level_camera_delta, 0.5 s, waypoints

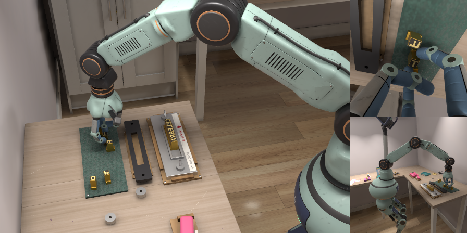R -192 881 950, 0 100 0, -100 0 3, 34, tips 0 29 102, 20 11 147, -20 11 146. Base. Camera 922, 0 65 76, 100 0 0

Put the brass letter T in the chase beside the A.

R500500500500500500491t500500500i493496499m507496499 B500500500
